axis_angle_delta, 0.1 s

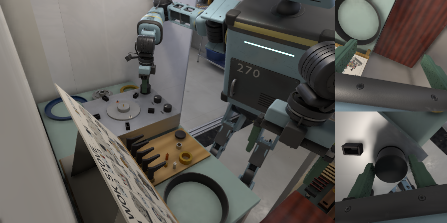R 288 -443 914, 0 0 -100, -80 -60 0, 58. L 520 192 1098, 0 0 -100, 0 100 0, 110. Base. Camera 912 192 1426, -64 -50 -59, -66 75 8

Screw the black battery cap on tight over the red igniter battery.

right rotation: 0.00 0.00 1.00 28.0
left position: 0.0 0.0 0.0
